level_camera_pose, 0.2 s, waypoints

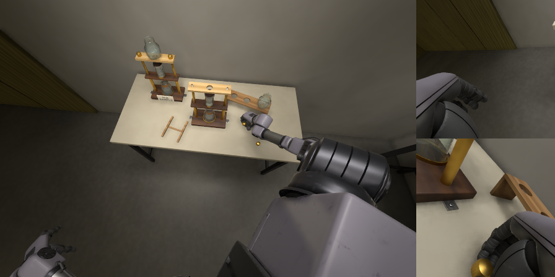R 256 918 504, 0 100 0, -39 0 92, 19, tips 15 33 123, 22 67 125, 5 66 124, -12 61 122, -31 62 110. L -600 737 -144, 0 100 0, 81 0 -59, 96, tips 15 12 123, 26 -105 124, 5 -106 125, -16 -106 122, -40 -102 103. Base. Camera 932, 0 92 39, 100 0 0
R564729376500600500461500592019t500500500i500500500m500500500r500500500l500500500 L350684214500600500581500441096t500500500i500500500m500500500r500500500l500500500 B500500500

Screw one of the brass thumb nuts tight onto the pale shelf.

R564729376500600500461500592004t503515495i499486497m500495499
